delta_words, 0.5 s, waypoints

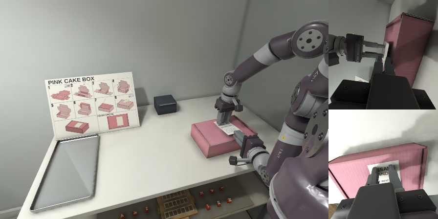R 282 470 645, -2 100 3, 95 1 31, 28. L 312 463 536, -11 12 99, 1 99 -12, 9. Base. Camera 1418, 0 53 85, 100 1 0

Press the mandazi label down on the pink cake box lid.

R right 1 up 8 near 2 tipaway 0 close 1 L left 66 up 25 near 51 tipaway 2 cw 1 open 21 B500500500
